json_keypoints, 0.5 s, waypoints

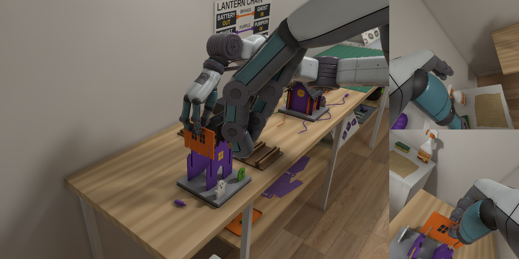R 813 11 223, 4 9 -100, 39 92 10, 0, tips 21 48 153, 29 67 155, 5 69 154. L 504 545 524, 0 0 -100, -100 0 0, 119, tips 21 14 152, 30 -130 154, 6 -130 154. Base. Camera 528 810 667, 31 -83 -47, -94 -34 -2
{"right": {"points": [808.1, 0.3, 342.4, 809.3, 1.5, 222.0, 817.1, 19.9, 223.9], "thumb": [21.0, 47.8, 152.9], "index": [29.0, 67.3, 154.6], "middle": [5.4, 68.9, 153.9]}, "left": {"points": [503.8, 545.5, 644.4, 434.2, 545.5, 524.5, 573.2, 545.4, 524.3], "thumb": [21.4, 13.5, 151.9], "index": [29.9, -129.6, 153.6], "middle": [5.8, -130.1, 154.5]}, "base": [0.0, 0.0, 0.000]}

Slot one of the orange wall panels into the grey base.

{"right": {"points": [805.8, -3.5, 278.5, 804.9, 0.0, 158.1, 812.9, 18.3, 160.2], "thumb": [23.5, 66.2, 146.3], "index": [28.8, 54.8, 149.8], "middle": [6.2, 64.3, 151.4]}, "left": {"points": [503.6, 545.1, 644.5, 434.0, 545.1, 524.6, 573.0, 545.0, 524.4]}}
